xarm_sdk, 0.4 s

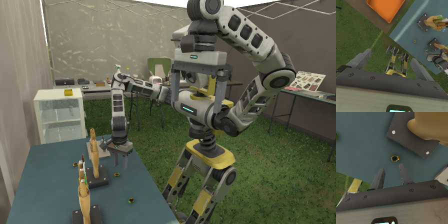R 421 -91 58, 0 0 -100, 51 -86 0, 40. L 390 330 478, 0 0 -100, 28 -96 0, 110. Base. Camera 716 672 612, -55 -76 -33, -82 57 5
right.set_servo_cartesian([421.1, -91.1, 57.9, -179.7, 0.1, 30.8])
right.set_gripper_position(309)
left.set_servo_cartesian([389.8, 330.0, 477.6, 179.9, -0.2, 16.2])
left.set_gripper_position(850)
base.move(0.0, 0.0, 0.0)

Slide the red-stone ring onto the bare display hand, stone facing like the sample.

right.set_servo_cartesian([425.7, -91.7, 59.0, -179.9, -0.1, 29.8])
left.set_servo_cartesian([389.4, 330.1, 477.8, 179.9, -0.2, 16.2])
base.move(-0.1, 0.0, 0.0)
